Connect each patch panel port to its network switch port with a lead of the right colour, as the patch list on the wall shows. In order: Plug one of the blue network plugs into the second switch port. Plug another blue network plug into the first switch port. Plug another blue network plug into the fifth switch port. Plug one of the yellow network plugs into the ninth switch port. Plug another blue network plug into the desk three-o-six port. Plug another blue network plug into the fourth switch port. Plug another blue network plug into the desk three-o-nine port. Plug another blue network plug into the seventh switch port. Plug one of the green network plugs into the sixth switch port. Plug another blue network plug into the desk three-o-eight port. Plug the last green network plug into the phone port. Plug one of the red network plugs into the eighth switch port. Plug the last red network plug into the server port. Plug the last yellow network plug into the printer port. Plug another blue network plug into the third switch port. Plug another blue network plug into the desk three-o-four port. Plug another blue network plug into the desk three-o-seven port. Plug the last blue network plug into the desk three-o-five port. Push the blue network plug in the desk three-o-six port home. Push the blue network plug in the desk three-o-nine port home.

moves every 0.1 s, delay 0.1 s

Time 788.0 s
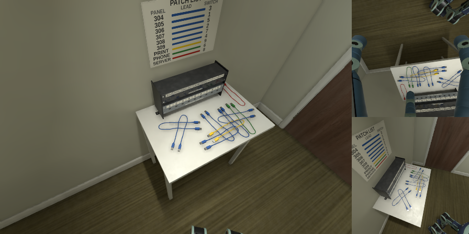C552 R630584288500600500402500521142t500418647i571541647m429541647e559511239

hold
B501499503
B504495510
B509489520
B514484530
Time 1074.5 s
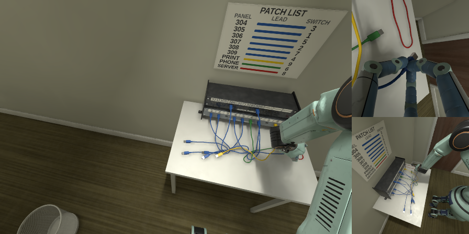C552 R631662327568570521559465428004t500487645i502501640m488508646e572538283

R473466505501473499500m517483487
R471467507501474498500
R469469509501474498500
R468471512501474499500
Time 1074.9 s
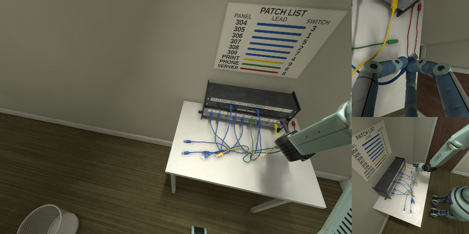C552 R618647331556568547582463456004t500487645i502501640m488508646e566525269

R467475515501475499500
R467480520501476499500i496497497m517482486
R467485524501477500500
R469492528500480500500
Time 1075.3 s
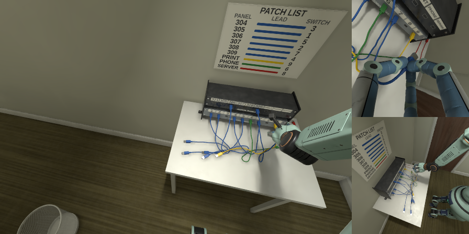C552 R603639338537567564592463486004t500487645i502501640m488508646e562520261

R471499531500482500500
R472504533500484500500t499515491i496498498
R475508533501486501500
R479514533502490501500
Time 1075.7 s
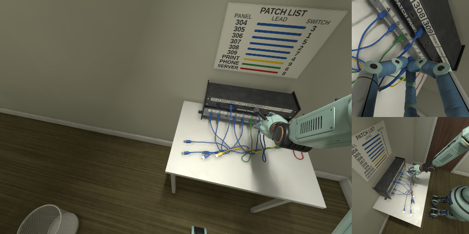C552 R591640352521567571592463508004t500487645i502501640m488508646e561522266

R484519534502493500500t499516491i497498499m517481486
R489520533502496500500
R494518530502499500500
R500510524
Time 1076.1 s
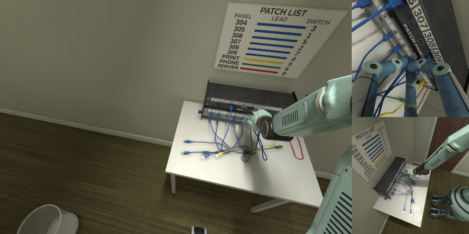C552 R585648365516566574592462513004t500487645i502501640m488508646e562531278

R502503518t499516491i498499499m517481485
R502500510t499513493i502501502m514482488
Rt499511494i505503503m511484490
R500500500t499512493m512484490
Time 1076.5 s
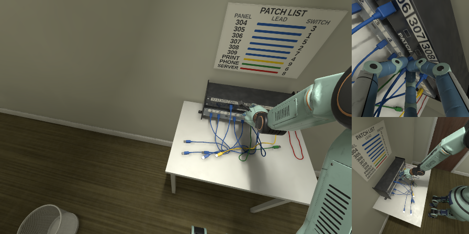C552 R586649371516565574592462513005t500487645i503502642m488508646e563533281

Rt499512493
Rt499509496i498499498m509490494
Rt500507497i498499499m508491495
hold
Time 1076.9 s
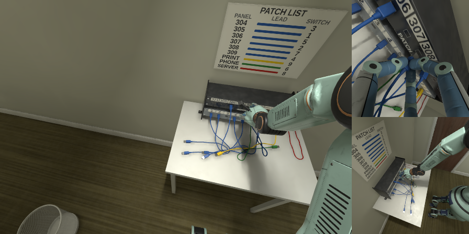C552 R586649371516565574592462513006t500486645i505503642m488508646e563533281

hold
hold
hold
hold
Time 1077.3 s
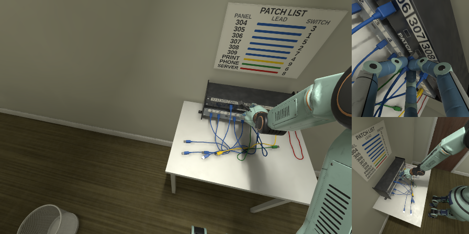C552 R586649370516565574592462513006t500486646i504502642m488508646e563533281

Rm507490495
hold
hold
hold
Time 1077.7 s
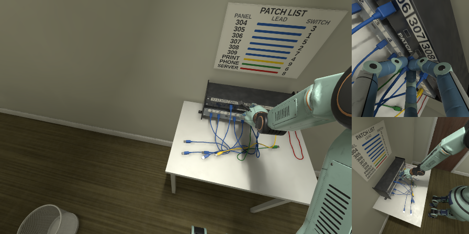C552 R586649370516565574592462513006t500486646i504502642m488508646e563533281

hold
hold
Rt500508496
hold
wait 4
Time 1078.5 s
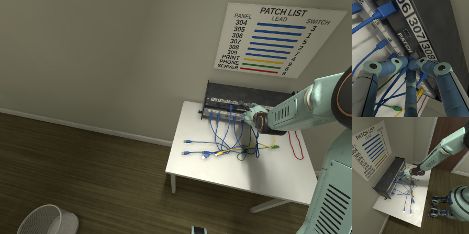C552 R586649370516565574592462513006t500486645i504502642m488508646e563533281

hold
hold
Rm506490495
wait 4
Rt500509496i499500499m507489495
hold
hold
Rt500508496i501500500m506490495
hold
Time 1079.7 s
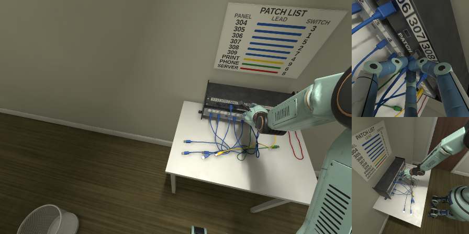C552 R586649370516565574592462513006t500487645i504502641m488509646e563533281

hold
hold
hold
hold
hold
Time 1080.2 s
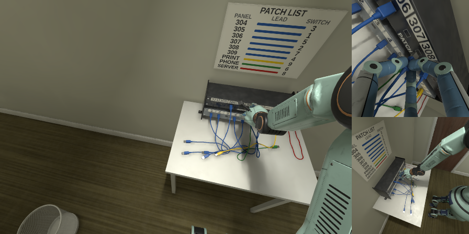C552 R586649370516565574592462513006t500487645i505502642m488509646e563533281

hold
hold
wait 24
R500500501498503502500
R501499503495505505500
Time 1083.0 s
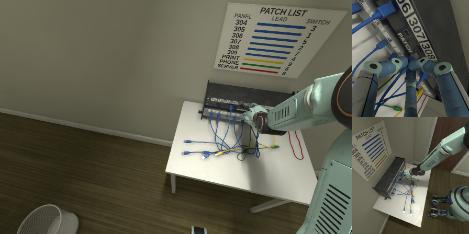C552 R586649371517566573592463512006t500487645i505502642m488509646e563533281

R501499504494506506500
R502499503495507505500
R501500502496505503500
hold
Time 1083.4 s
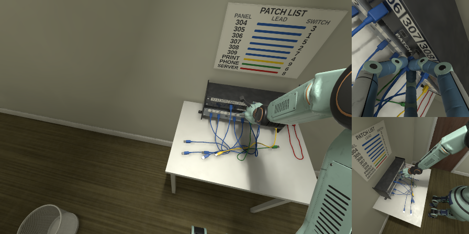C552 R587649372518573566595471506006t500487645i505502642m488509646e562533280

hold
hold
hold
hold
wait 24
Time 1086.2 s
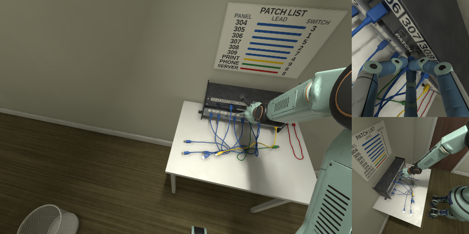C552 R587649372518573566595471506006t500487645i505502642m488509646e562533280

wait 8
Rt500507496m505489495
hold
hold
hold
hold
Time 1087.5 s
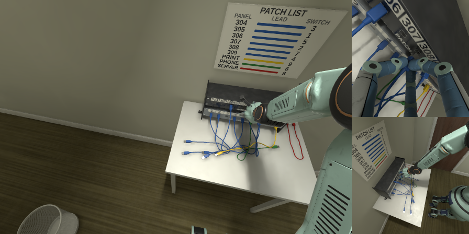C552 R587649372518573566595471506007t500486645i505502642m487508646e562533280

hold
hold
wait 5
R500499500
R500499501
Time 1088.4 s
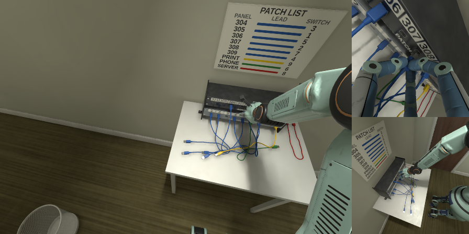C552 R587649372518573566595471506007t500486645i505502642m487508646e562533280

R500499504
R501500505
R501500504
hold
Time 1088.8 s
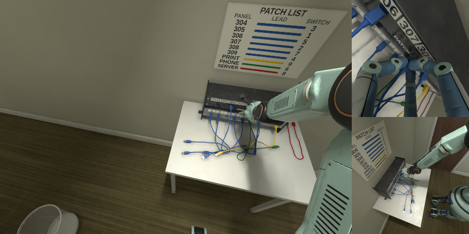C552 R587649373518573566595471506007t500486645i505502642m487508646e562533281

Ri499500500m507490495
Rt500509495i497498498m509488493
Rt500511495i495497497m511487492
Rt500513493i493496495m514485489
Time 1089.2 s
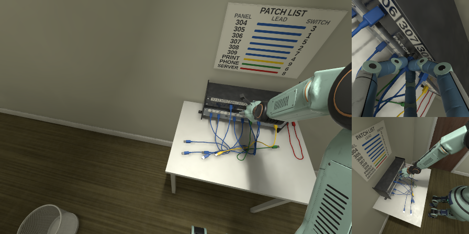C552 R587649373518573566595471506006t500486645i503502641m487508646e562533281

R500500502t500515493i492495495m516484488
R501501504t500516492i492495495m517484487
R501501506i493496495
R502501506t500516491i494497496
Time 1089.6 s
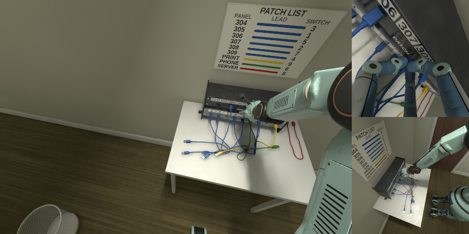C552 R587648374518573566595471506004t500486645i501501640m487507646e562534282

R502501505
hold
hold
R501501505501498500500
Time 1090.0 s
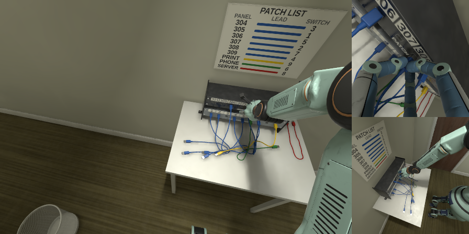C552 R587648375518573566595471506004t500486645i501500639m487507646e562534282

R501501505501496500500
R501501505i496497497
hold
R501501505
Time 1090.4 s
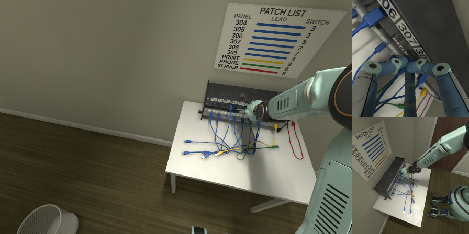C552 R587648375516573567595471510004t500486645i501500639m487506645e563534282

hold
R501501505
Ri497498498
hold
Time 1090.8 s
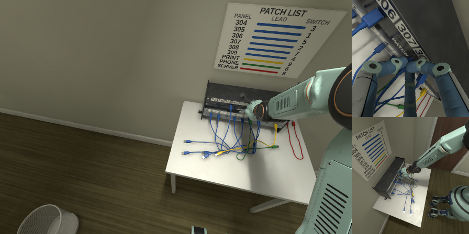C552 R587648375516573567595471510004t500486645i501500639m487506645e563534282

hold
hold
hold
hold
Rt500517490i498498499
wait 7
Rt499517490i499498500m517484487
hold
hold
hold
hold
hold
hold
Rt499518490i500498501
hold
hold
hold
hold
hold
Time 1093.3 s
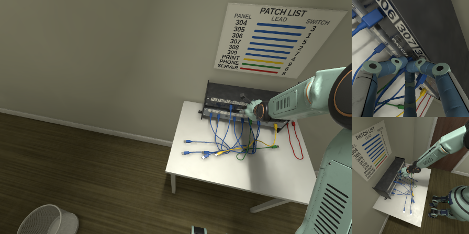C552 R587648375516573567595471510004t500486645i501500639m487506645e563534282

Rt499518490i501498501m518485487
Rt499514493i501499501m514489491
R501502502t500505498m505496498
R501501500t500499500i501501500m499500500
R501501499t500497500i502502500m497501500
R501500498i502502500
R499500494
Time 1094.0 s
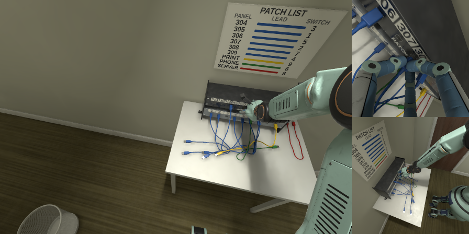C552 R587648374516572567595471509008t500483646i502501640m485508646e563534281

R498500490
R497503489
R498505490i504502501
R499504495t500499500i509505504m499501500
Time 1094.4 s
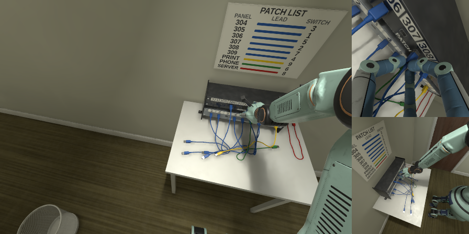C552 R587649370516572567595471509010t500483646i504502640m484508646e563532280

R500502498t500498501i510506505m499502501
Ri509506505
Ri506504503
Rt500509500i501501502m508496500
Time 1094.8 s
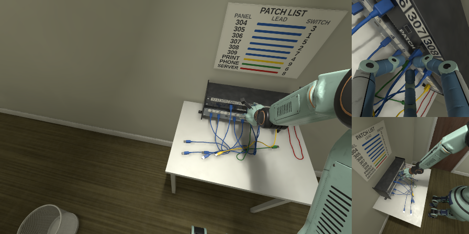C552 R587650369516572567595471509020t500481647i514508645m483509646e563532280

Ri499499501
hold
hold
hold
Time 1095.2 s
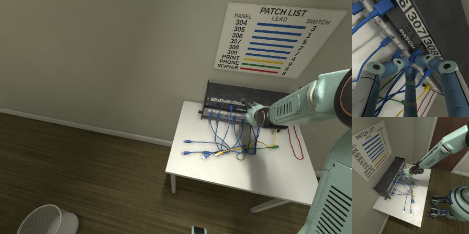C552 R587650369516572567595471509010t500489647i514508647m490506647e563532280

Rt500502500
Rt500503500
hold
Rt500503499
hold
R500500501t500502497m503497499
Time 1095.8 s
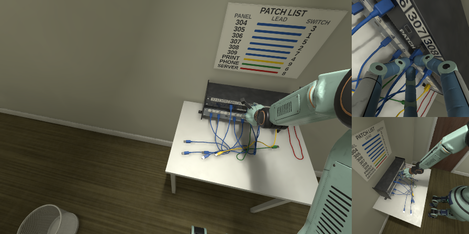C552 R586650369516572567595471509009t500491647i514508646m490507647e563532280

Rt500501497m505496498
Rm506494498
Rt500501498m507494497
Rt500502499m508494497
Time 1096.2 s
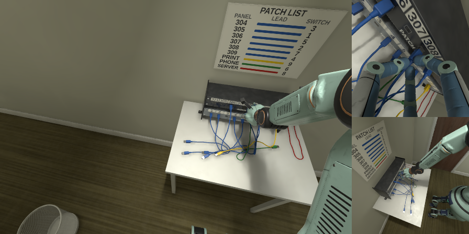C552 R586650369516572567595471509009t500489646i514508646m491504647e563532280

Rt500503500m508496496
R500500503t500505501m509498496
R501500505t500507501m509499495
R502499509
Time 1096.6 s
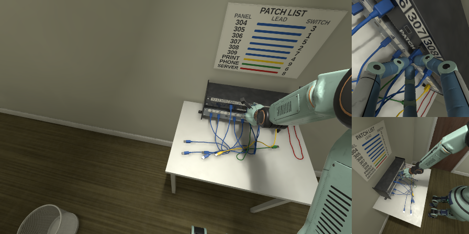C552 R587650370516573567595471509008t500490648i513508646m492505647e563533280

R503500512
R503500512t500500497m497499501
R503500515t500498496m495498501
R503501515t500495497m494498502
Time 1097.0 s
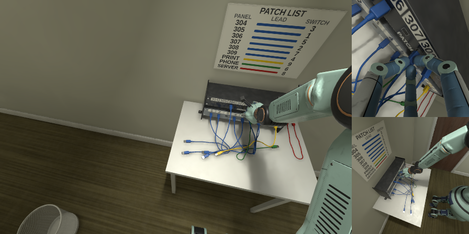C552 R587649373516573567595471510009t500488647i513508646m491504646e563534282

R503502511t500500495m495500502
Rt500504497m499501502
R501502505t500512497m507503500
hold
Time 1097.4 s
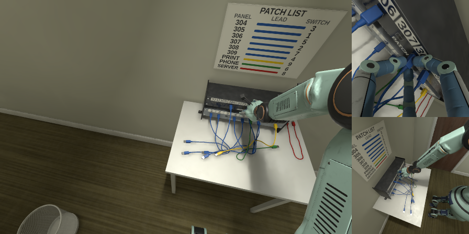C552 R588649375516572567595471509013t500486645i511507646m484508650e563534282

hold
Ri505501502m506495497
R502501502t500505498m505496498
R500498496t500501499i501500500m501498499
R499493489t500499500m499500500
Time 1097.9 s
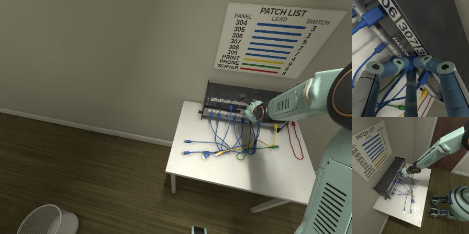C552 R587649375516572567595471509013t500489646i512507646m486510650e563534281

R499484478500502500500t500497500i501502499m497501500
R499477470500505500500t500495500i503503500m495503500
R504483467500510499500t500493500i504503500m493503498
R511494468501515498500t500494501i504502501m496501498
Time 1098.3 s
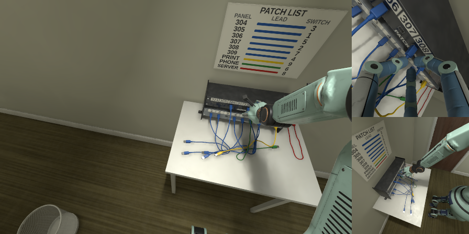C552 R587642365519572567595471504019t500485646i514509646m483512650e560526272

R512500474500515499500m499499498
R511502478500513499500
R517505472500517498500t500499500i501500500m502498499
R525510463500524498500i501500500
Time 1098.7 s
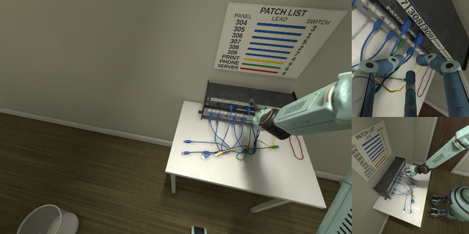C552 R593642353534571562594469484025t500480647i517510646m481511648e559524269

R531516460499528498500m501499499
R533521463498528499500
R534525467498527499500
R534528469498526499500
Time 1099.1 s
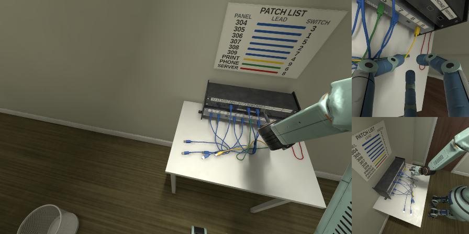C552 R606649336556571543580467450025t500480647i518510646m482510647e561527274

R531533474498522499500
R528537479499518499500
R523541485499512499500
R518542491500507500500
